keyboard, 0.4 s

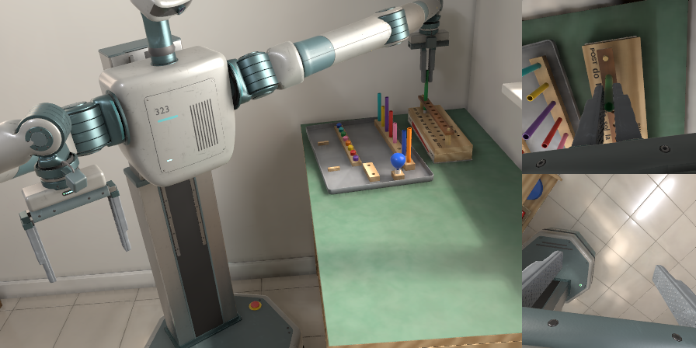R -381 545 751, 0 100 0, -85 0 -53, 128. L 526 647 1784, -1 100 0, 100 1 -2, 12. Base. Camera 833, -6 48 88, 99 12 0

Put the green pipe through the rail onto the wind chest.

L> f8 x12
